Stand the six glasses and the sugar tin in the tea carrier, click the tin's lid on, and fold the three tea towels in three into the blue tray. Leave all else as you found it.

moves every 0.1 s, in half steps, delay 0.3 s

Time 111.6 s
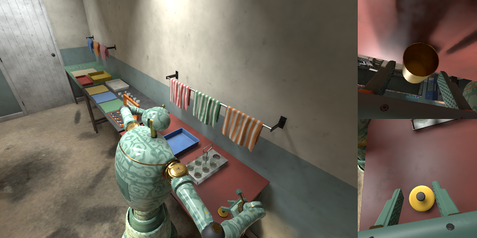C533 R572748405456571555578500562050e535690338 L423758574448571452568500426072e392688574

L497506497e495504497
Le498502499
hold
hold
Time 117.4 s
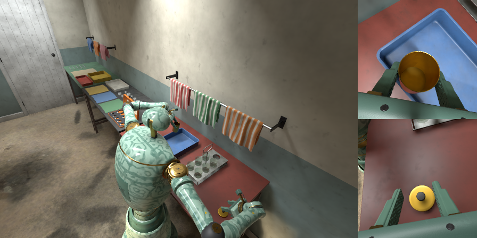C533 R572748405456571555578500562050e535690338 L502732581556582485476499403057e400682577

L584508432496528495500e593492510
L584508430496530495500e595502505
L584508430496530495500
L584508430496528495500
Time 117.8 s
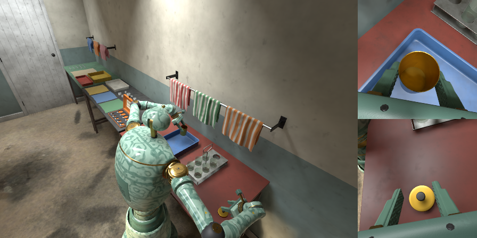C533 R572748405456571555578500562050e535690338 L519733569557577471456499410057e416681581

L584510430494528495500
L582508430494526495500
L580508431497524497500e596516472
L574508432497520497500e592514467
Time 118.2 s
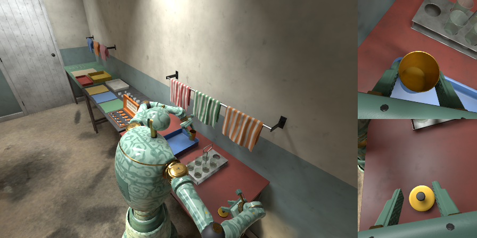C533 R572748405456571555578500562050e535690338 L537734554552574458437500422057e437683581

L568510434497514497500e582514466
L561512436499508498500
L557512439
L553510441500500500500
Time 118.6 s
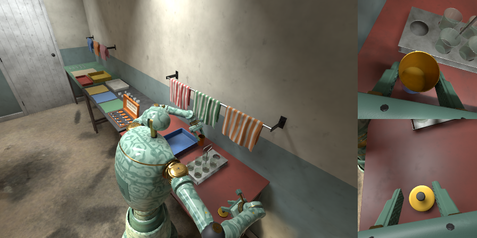C533 R572748405456571555578500562050e535690338 L554736540546571447424500435057e457687575

L551510439
L551510439
L551510441500500500500
L547510447
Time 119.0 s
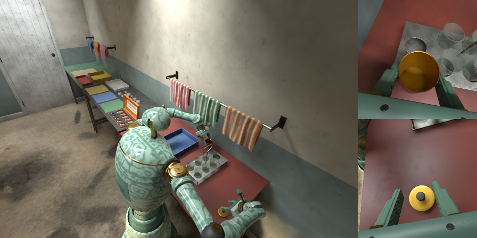C533 R572748405456571555578500562050e535691338 L566738527544571445422500438057e471689567

L539510455
L528506467
L519502478
L507500490
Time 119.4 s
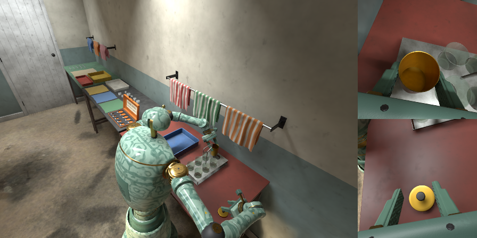C533 R572748405456571555578500562050e535691338 L577740515544571445421500438057e482692558

hold
hold
hold
L499500498
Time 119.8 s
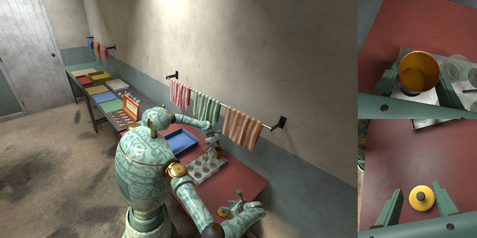C533 R572748405456571555578500562050e535691338 L582741510544571445422500438057e487693553

hold
hold
hold
hold
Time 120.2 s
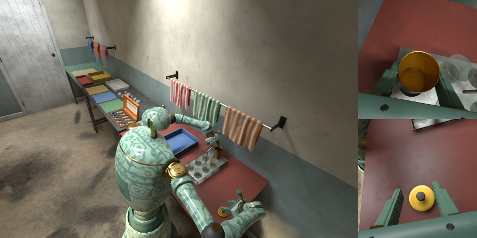C533 R572748405456571555578500562050e535691338 L582741510544571445422500438057e486693553

hold
L498500501
L499502502
L499504502
L497506503
L497506503
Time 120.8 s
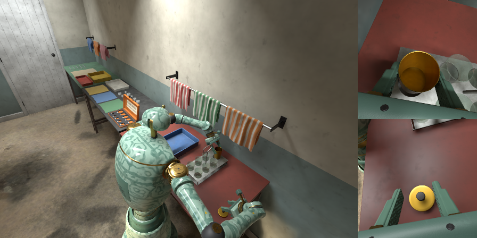C533 R572748405456571555578500562050e535691338 L582742510544571445422500438057e486693553

L499506502
L500508500
L500508500
L498508501
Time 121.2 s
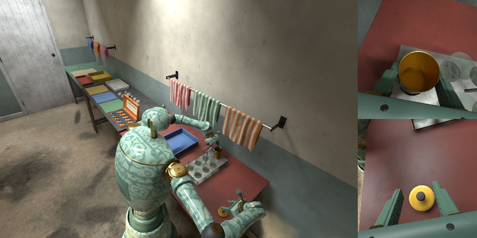C533 R572748405456571555578500562050e535691338 L581743511544571445422500438057e486694553

L498508501
L500508500
L500508500
L498508499
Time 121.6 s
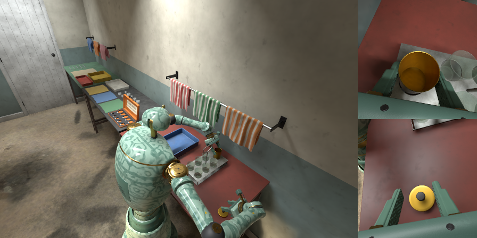C533 R572748405456571555578500562050e535691338 L581745511544571445422500438057e486695553

L498508499
L500506500
L500506500
L499506498
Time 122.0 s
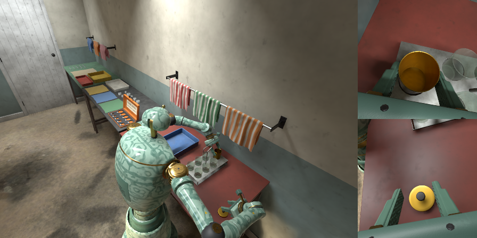C533 R572748405456571555578500562050e535691338 L581747511544571445422500438057e486697552

L498508499
L498508499
L500508500
L500508500
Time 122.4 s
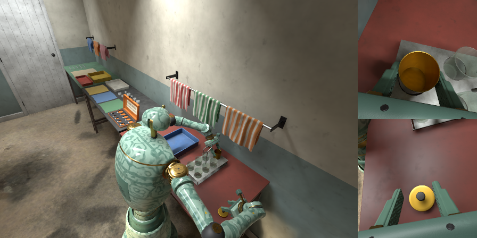C533 R572748405456571555578500562050e535691338 L581749511544571445422500438057e486698552

L500508500
L498508501
L498506501
L500506500
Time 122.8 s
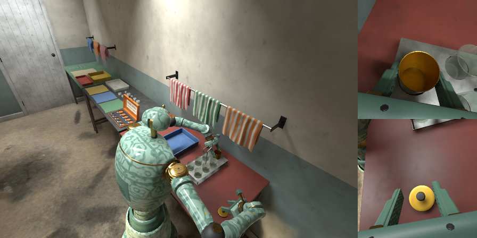C533 R572748405456571555578500562050e535691338 L581751511544571445422500438057e487699552

L500508500
L498508499
L498508499
L500498500
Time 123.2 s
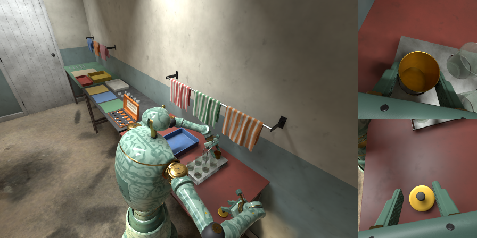C533 R572748405456571555578500562050e535691338 L582753511544571445422500438057e487700551

hold
hold
L498498499
hold
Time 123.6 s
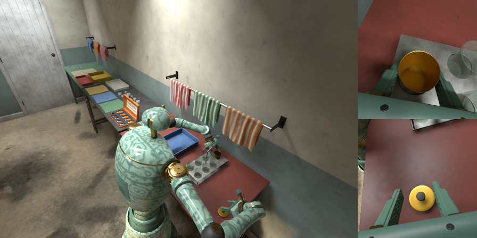C533 R572748405456571555578500562050e535691338 L582753511544571445422500438057e486701551

hold
L500498500500500500510
hold
hold
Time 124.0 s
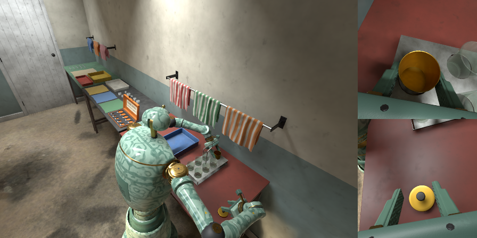C533 R572748405456571555578500562050e535691338 L581753511544571445422500438057e486701551

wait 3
R498504501500500500496 L495496504
R498508501 L492492507
R496516501500500500496 L487486514
R496522501 L483482520500500500503
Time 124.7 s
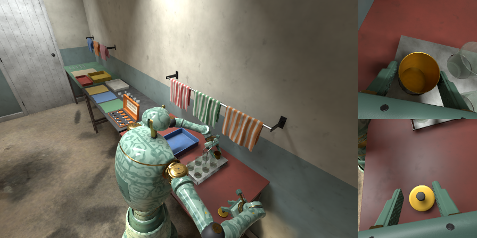C533 R572748405456571555578500562050e535691338 L582753511544571445422500438067e487701551

R496530501500500500496 L475476528
R494534502 L470472534500500500507
R494534502 L462472540
R497530503 L453474547500502500505e454480543
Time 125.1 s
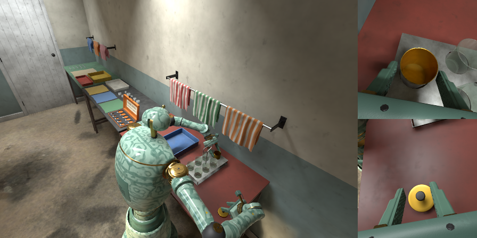C533 R572751405456571555578500562042e536691339 L579750514544571445422500438068e484699555

R498524501 L443476554e445482547
R498516501 L438478558498500501500e439486547
R498510501500500500497 L443482554
R500506500500500500497 L451486546
